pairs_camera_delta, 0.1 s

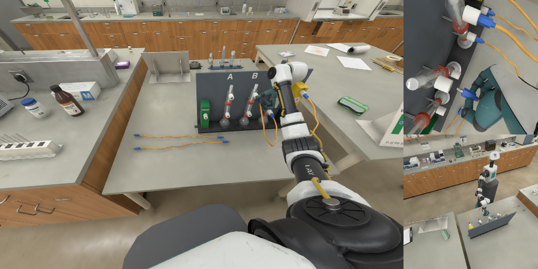R 299 -167 726, -69 22 69, 71 42 57, 2, tips 19 34 105, 18 58 109, 7 45 63, -10 43 56, -22 42 51. Base. Head -19 49. Camera 708, 0 -64 -77

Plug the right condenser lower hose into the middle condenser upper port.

position x=+0 y=+0 z=+0 rotation rx=-1.1 ry=-2.6 rz=-3.0 grip=-2 thumb thumb_x=+0 thumb_y=+8 thumb_z=-3 index index_x=+2 index_y=-11 index_z=-7 middle middle_x=+0 middle_y=+0 middle_z=+0 ring ring_x=+0 ring_y=+0 ring_z=+0 little little_x=+0 little_y=+0 little_z=+0 | base forward=+0 left=+0 turn_left=+0.0 | head pan=-0.1 tilt=+0.0
